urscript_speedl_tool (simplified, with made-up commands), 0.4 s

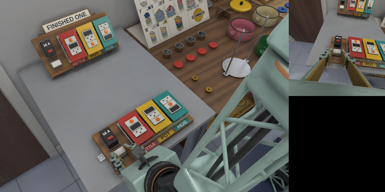R -57 685 301, -43 70 57, 80 0 60, 34. Base. Camera 747, 1 79 61, 100 -1 0

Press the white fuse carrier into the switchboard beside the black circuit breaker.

speedl(in_tool([-0.019, 0.000, 0.016, 0.00, 0.00, 0.00]), a=5)
rq_move(255)
set_base([0.000, 0.000, 0.000])
